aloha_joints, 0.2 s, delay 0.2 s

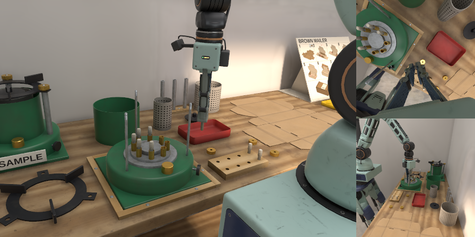R joints -10 23 -19 118 11 42 -65, 443 -49 130, -1 -1 -100, 75 -66 -1, 9. Torso joints 407. Base. Camera -112 361 398, 79 -48 -39, -50 -87 5
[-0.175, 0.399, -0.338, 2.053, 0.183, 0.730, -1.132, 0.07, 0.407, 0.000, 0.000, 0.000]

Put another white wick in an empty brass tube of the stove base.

[-0.355, 0.334, -0.292, 2.080, 0.135, 0.762, -0.925, 0.00, 0.407, 0.000, 0.000, 0.000]
